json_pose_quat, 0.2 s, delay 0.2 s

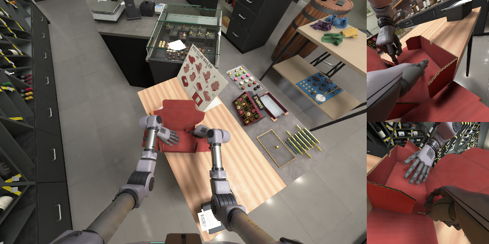R 482 -97 904, 11 8 -99, 50 86 13, 0, tips 33 78 94, 26 110 121, 5 40 64, -11 38 59, -27 36 54. L 448 137 884, -14 13 -98, 12 99 12, 28, tips 55 -104 74, 30 -141 100, 5 -154 102, -20 -144 98, -44 -122 85. Base. Head 0 66. Camera 220 0 1729, 41 0 -91, 0 -100 0
{"right": {"position": [0.482, -0.097, 0.904], "rotation": [0.042, 0.260, 0.963, 0.056], "gripper": 0.000, "thumb": [0.033, 0.078, 0.094], "index": [0.026, 0.110, 0.121], "middle": [0.005, 0.040, 0.064], "ring": [-0.011, 0.038, 0.059], "little": [-0.027, 0.036, 0.054]}, "left": {"position": [0.448, 0.137, 0.884], "rotation": [0.074, -0.055, -0.994, -0.063], "gripper": 0.028, "thumb": [0.055, -0.104, 0.074], "index": [0.030, -0.141, 0.100], "middle": [0.005, -0.154, 0.102], "ring": [-0.020, -0.144, 0.098], "little": [-0.044, -0.122, 0.085]}, "base": [0.000, 0.000, 0.000], "head": [0.001, 1.153]}

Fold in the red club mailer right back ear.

{"right": {"position": [0.482, -0.096, 0.904], "rotation": [0.044, 0.261, 0.963, 0.058], "thumb": [0.033, 0.078, 0.095], "index": [0.027, 0.110, 0.121], "middle": [0.005, 0.040, 0.065], "ring": [-0.011, 0.037, 0.059], "little": [-0.027, 0.036, 0.055]}, "left": {"position": [0.443, 0.143, 0.874], "rotation": [0.082, -0.047, -0.990, -0.103], "gripper": 0.013, "thumb": [0.055, -0.104, 0.075], "index": [0.030, -0.143, 0.096], "middle": [0.005, -0.130, 0.121], "ring": [-0.020, -0.143, 0.100]}, "head": [-0.001, 1.153]}
